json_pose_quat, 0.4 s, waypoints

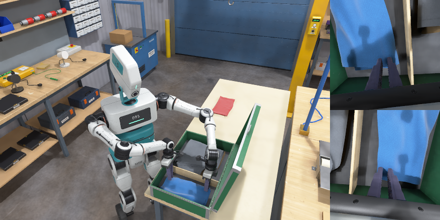R 371 105 47, 17 -5 -98, 57 -81 14, 14. L 563 255 50, 5 -13 -99, -57 81 -14, 14. Base. Camera 1316 -389 1319, -73 37 -57, 48 88 -4
{"right": {"position": [0.371, 0.105, 0.047], "rotation": [0.051, 0.949, 0.304, 0.071], "gripper": 0.014}, "left": {"position": [0.563, 0.255, 0.050], "rotation": [0.006, -0.301, 0.951, -0.072], "gripper": 0.014}, "base": [0.000, 0.000, 0.000]}

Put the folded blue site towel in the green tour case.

{"right": {"position": [0.372, 0.104, 0.044], "rotation": [0.051, 0.949, 0.304, 0.070]}, "left": {"position": [0.564, 0.254, 0.047]}}
